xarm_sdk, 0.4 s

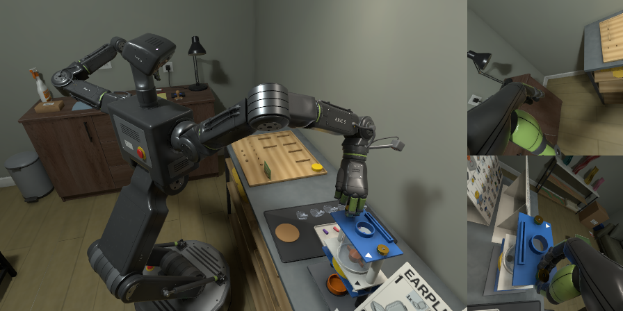R 198 -660 275, 1 3 -100, -89 -46 -3, 17, tips 15 31 124, 24 62 125, 7 63 126, -10 42 56, -22 42 51. L 312 482 386, 0 0 -100, -100 0 0, 96, tips 15 12 123, 21 -106 124, 4 -106 125, -13 -107 122, -28 -104 102. Base. Camera -415 -793 815, 61 57 -55, 67 -74 -3
right.set_servo_cartesian([198.3, -659.6, 275.1, -178.5, 1.2, -62.5])
right.set_gripper_position(149)
right.move_thumb(14.8, 30.6, 124.1)
right.move_index(23.9, 61.5, 125.1)
right.move_middle(6.5, 63.4, 126.1)
right.move_ring(-9.8, 42.3, 56.1)
right.move_little(-22.0, 41.7, 50.8)
left.set_servo_cartesian([312.2, 481.8, 385.6, -179.9, 0.0, -90.0])
left.set_gripper_position(850)
left.move_thumb(15.0, 12.0, 123.1)
left.move_index(21.1, -105.7, 124.2)
left.move_middle(4.0, -106.2, 125.3)
left.move_ring(-12.5, -106.9, 121.5)
left.move_little(-28.1, -104.4, 102.2)
base.move(0.0, 0.0, 0.0)

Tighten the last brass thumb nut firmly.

right.set_servo_cartesian([198.5, -659.7, 275.2, -179.0, 1.5, -78.6])
right.set_gripper_position(14)
right.move_thumb(16.5, 48.0, 118.1)
right.move_index(22.1, 53.2, 122.4)
right.move_middle(5.8, 51.9, 121.0)
right.move_ring(-9.8, 42.7, 55.6)
right.move_little(-21.4, 40.9, 51.1)
left.set_servo_cartesian([312.3, 482.0, 385.5, -180.0, 0.0, -90.0])
